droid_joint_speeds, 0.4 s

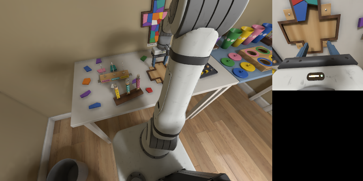R joints 24 12 113 0 55 159, 464 -182 53, 0 0 -100, 5 100 0, 66. Torso joints 307. Camera -8 128 527, 54 -18 -82, -31 -95 0

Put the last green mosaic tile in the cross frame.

[-0.35, 0.46, -0.67, -0.01, 0.21, -0.48, 0.40, 0.000]
